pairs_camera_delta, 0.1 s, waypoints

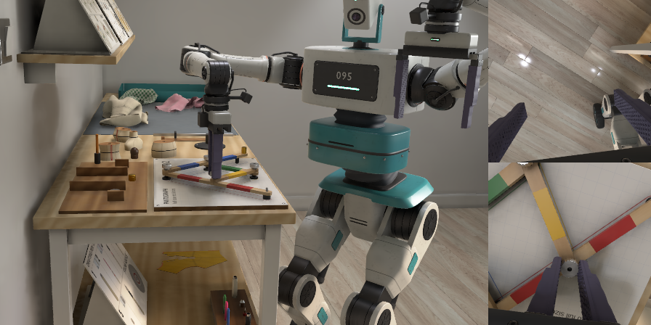R -77 25 1516, -3 97 24, 30 24 -92, 25. L 374 -91 1155, -3 97 24, -76 -18 62, 128. Base. Camera 452, 3 -97 -24

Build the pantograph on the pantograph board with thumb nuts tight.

R: position x=+1 y=-1 z=+0 rotation rx=-1.3 ry=+36.1 rz=+9.0 grip=-25 | L: position x=+0 y=+1 z=+0 | base forward=+0 left=+0 turn_left=+0.0
